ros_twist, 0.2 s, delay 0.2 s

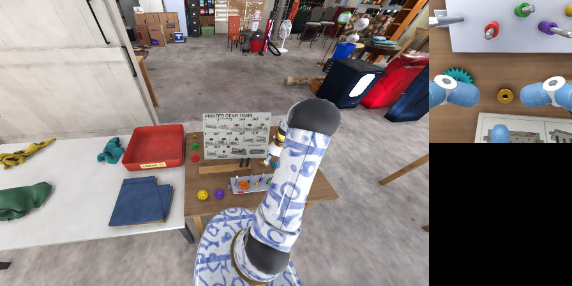R 453 -231 117, -1 -1 -100, 50 87 -2, 41, tips 0 -29 132, 24 14 132, -25 14 132. Base. Camera 19 142 780, 68 -8 -73, -11 -99 0

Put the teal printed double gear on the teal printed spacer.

twist: {linear: {x: 0.052, y: -0.112, z: -0.153}, angular: {x: 0.01, y: 0.00, z: 0.00}}
gripper: {position: 0.040}
thumb: {thumb_x: 0.000, thumb_y: 0.000, thumb_z: 0.000}
index: {index_x: 0.000, index_y: 0.000, index_z: 0.000}
middle: {middle_x: 0.000, middle_y: 0.000, middle_z: 0.000}
cmd_vel: {linear: {x: 0.000, y: 0.000}, angular: {z: 0.00}}
